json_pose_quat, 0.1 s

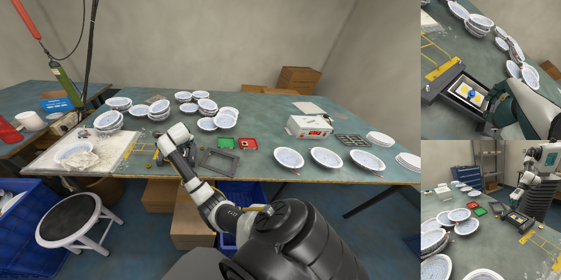R 550 -358 102, 0 0 -100, 71 -70 0, 20, tips 15 29 125, 24 64 126, 7 65 125, -10 40 66, -21 39 60. Base. Head -45 38. Camera 89 -65 643, 51 -56 -66, -70 -71 5
{"arm": {"position": [0.550, -0.358, 0.102], "rotation": [0.001, -0.923, -0.385, 0.001], "gripper": 0.020, "thumb": [0.015, 0.029, 0.125], "index": [0.024, 0.064, 0.126], "middle": [0.007, 0.065, 0.125], "ring": [-0.010, 0.040, 0.066], "little": [-0.021, 0.039, 0.060]}, "base": [0.000, 0.000, 0.000], "head": [-0.784, 0.662]}

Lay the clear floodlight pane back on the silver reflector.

{"arm": {"position": [0.550, -0.359, 0.102], "thumb": [0.015, 0.030, 0.125], "little": [-0.022, 0.039, 0.060]}, "base": [0.002, 0.002, -0.003]}
